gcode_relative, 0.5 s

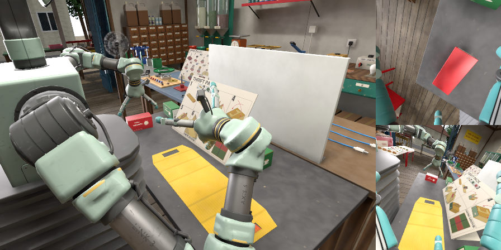R 376 -98 268, 6 99 -16, 98 -9 -18, 142, tips 0 -109 127, 95 55 129, -95 55 129. L 381 482 119, 4 37 -93, 80 -57 -19, 142, tips 0 109 127, 96 -55 129, -96 -55 129. Base. Camera 71 -599 532, 45 78 -44, 85 -52 -4

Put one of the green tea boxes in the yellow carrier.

T2 G91 G1 X0.1 Y4.3 Z-0.1 A0.9 B0.1 C1.1 S142.1
